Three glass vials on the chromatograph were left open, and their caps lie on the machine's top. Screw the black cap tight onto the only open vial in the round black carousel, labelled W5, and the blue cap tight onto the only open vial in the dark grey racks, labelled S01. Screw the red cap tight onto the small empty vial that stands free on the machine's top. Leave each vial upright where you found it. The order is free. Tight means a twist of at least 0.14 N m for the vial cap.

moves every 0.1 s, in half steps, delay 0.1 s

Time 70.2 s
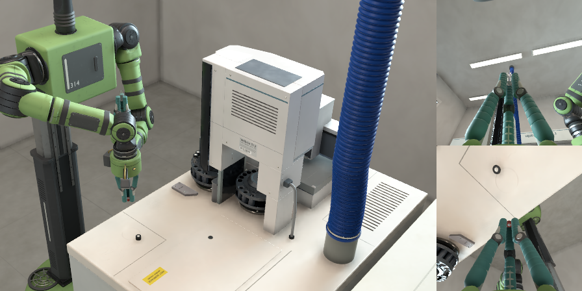C532 R445751583501600500424500435011e377675581 L434708644500400500417500444011e438765714

R483382593499460502500
R483382596500460500500
R483382596502460501500
R482382598502460501500e498438530
R482382598502460501500e501438535
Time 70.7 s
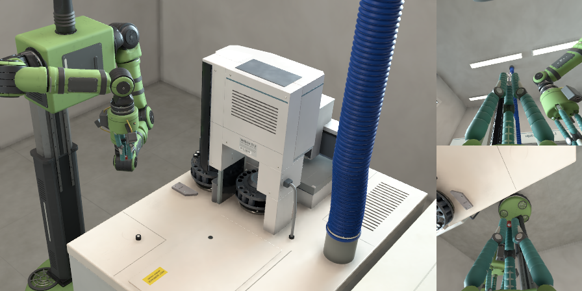C532 R442727601501600500444500417011e374663584 L434708644500400500417500444011e438765714

R483382596500460500500e504438538
R483382596500460500500e507442541
R482386601500458500500e510444543
R479394606502458501500
R478414611502460501500
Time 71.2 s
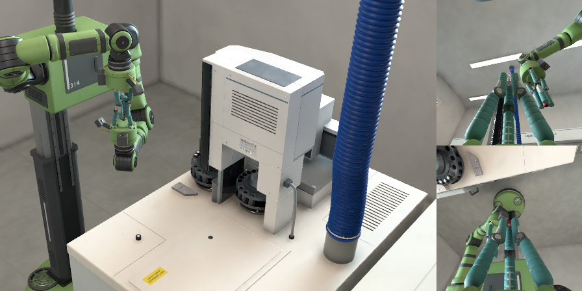C532 R438704620501600500469500405011e374651591 L434708644500400500417500444011e438766714

R478442614502464501500
R480472602502470501500
R484496579500478500500
R490510552502486501500
R496516526500492500500
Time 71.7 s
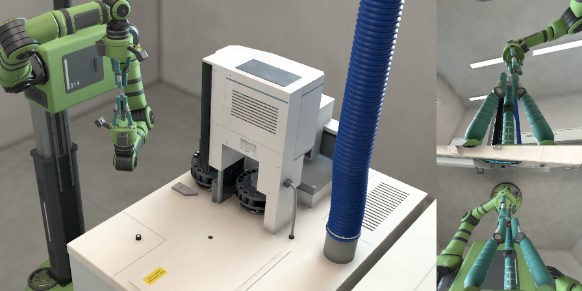C532 R434692641500600500492500400011e379644599 L434708644500400500417500444011e438766714

R498514511
R500510503
hold
hold
hold
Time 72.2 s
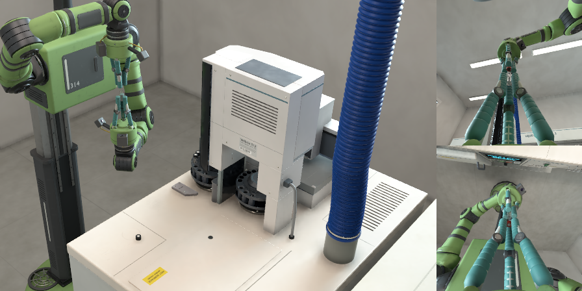C532 R434695644500600500496500400011e380644600 L434708644500400500417500444011e438766714

R501508498
R500516497
R500522497
R501520498
R500514500
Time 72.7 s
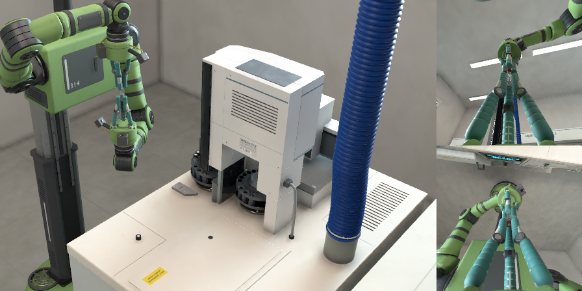C532 R434696644500600500496500400011e380645600 L434708644500400500417500444011e438766714

hold
hold
hold
hold
hold
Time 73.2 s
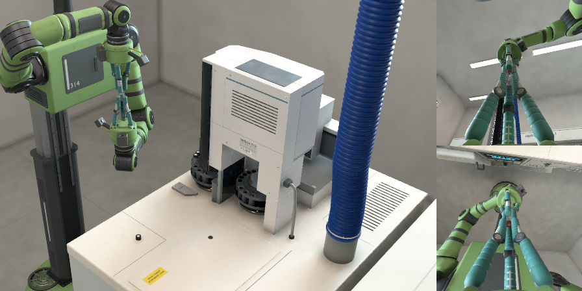C532 R434698644500600500496500400011e380645599 L434708644500400500417500444011e438766714

R502502501
R502504501
R502508501
R500510500
R500510500
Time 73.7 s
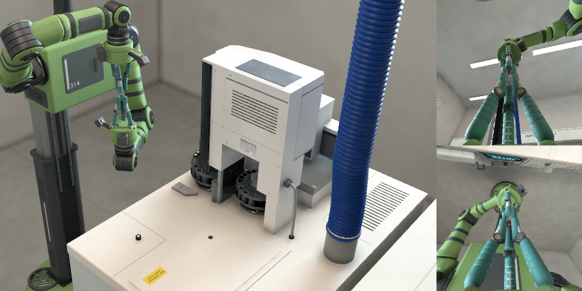C532 R434699644500600500496500400011e381645599 L434708644500400500417500444011e438766714

hold
hold
hold
R500502500500508500500 L500498500500480500500
R500502500500518500500 L500498500500456500500
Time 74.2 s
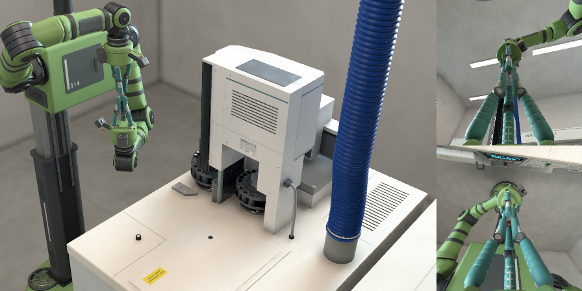C532 R434700644500600500496500400011e381646599 L434709644500400500417500444011e438766714

R500502500500530500500 L500498500500420500500e452506501
R500502500500540500500 L499498502500394500500
R500502500500548500500e490480512 L499498502500376500500
R500502500500552500500 L499498502500368500500
R500502500500554500500 L500498500500364500500e436502492
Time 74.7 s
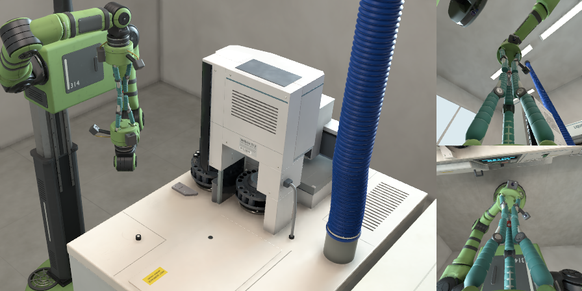C532 R434700644500600500473500404011e380644600 L434709644500400500463500407011e430767714

R500502500500552500500 L500498500500364500500e458500493
R501502498500552500500 L500498500500364500500e480500496
R501502498500552500500 L500498500500364500500e496500499
R501502498500554500500 L500498500500362500500e496500499
R500502500500554500500 L500498500500362500500e496500499
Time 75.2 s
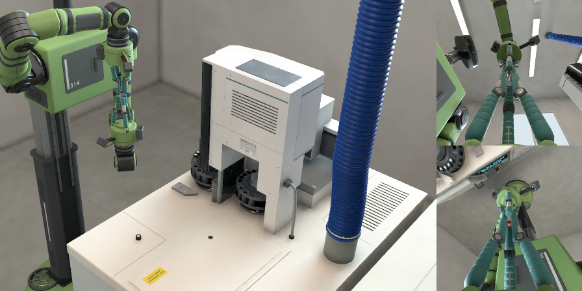C532 R434700644500600500442500419011e378640602 L434709644500400500552500415011e422767713

R500502500500554500500 L499498502500362500500e498500499
R500502500500552500500 L499498502500362500500e501500498
R500502500500552500500 L500498500500362500500e503500500
R502502501500552500500 L500498500500362500500e506500500
R500502500500552500500 L500498500500362500500e501500498
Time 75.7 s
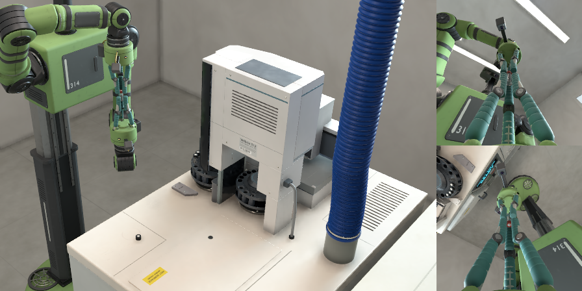C532 R434700644500600500417500445011e376637605 L434708644500400500600500491011e421767713

R500502500500552500500 L500498500500364500500e497500497
R500502500500554500500 L498498499501364498500e496500499
R500500500500554500500 L500498500501362498500e498500499
R500500500500554500500 L500500500500362500500e503500500
R502500501500552500500 L500500500500362500500e504500501
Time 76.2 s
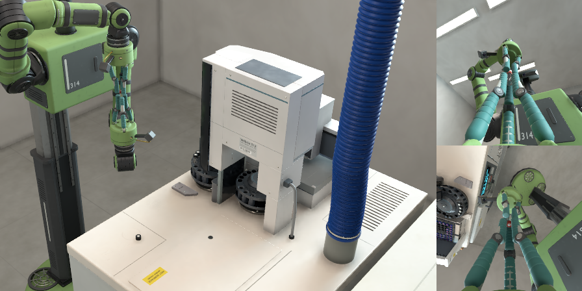C532 R434700644500600500403500477011e374634608 L434708644500400500567500575011e421767713

R502502501500552500500 L500500500500362500500e506500500
R500500500500552500500 L500500500500364500500e500500500
R500500500500548500500 L500500500501372498500e498500499
R500500500500544500500 L498500499500382500500e497500500
R500500500500538500500 L498500499500400500500e504500501
